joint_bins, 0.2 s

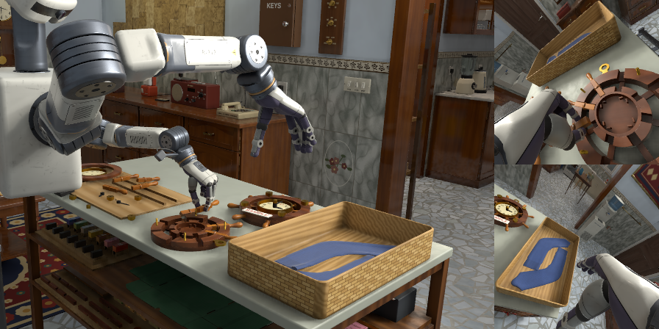R joints 27 119 -17 116 107 -54 18, 435 -448 354, 0 0 -100, 100 0 0, 96, tips 15 -12 123, 21 106 124, 4 106 125, -13 107 122, -28 104 102. L joints 58 34 -72 105 58 -57 7, 518 20 70, 4 -1 -100, -51 86 -2, 3, tips 15 -33 124, 16 -57 125, 7 -45 63, -10 -42 56, -22 -42 51. Torso joints 712. Base. Camera -231 -1323 599, 54 80 -25, 83 -55 3

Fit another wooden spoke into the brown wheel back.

128 128 128 128 128 128 128 255 128 128 128 128 128 128 128 128 128 128 128 128 128 128 128 131 124 126 125 128 122 129 0 128 128 128 128 128 128 128 128 128 128 128 128 128 128 128 128 128 128 128
